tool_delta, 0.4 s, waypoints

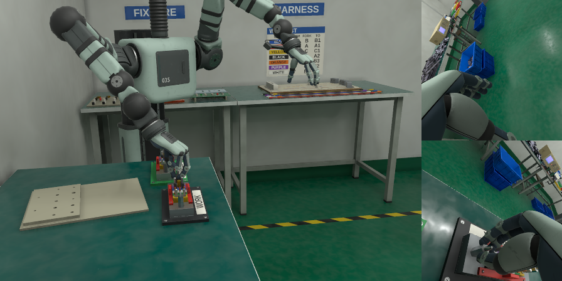R -97 358 942, -1 100 0, 95 1 -32, 4, tips 11 31 104, 20 49 105, 5 47 105, -9 36 47. L 310 180 1356, 0 100 0, -66 0 75, 81, tips 13 10 103, 18 -89 104, 3 -89 105, -11 -90 102. Base. Camera 416, -1 27 96, 100 3 0

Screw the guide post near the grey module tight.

R501501489500500450503t500498500i500501500m500501500r500500500 L500500500500500500500 B500500500
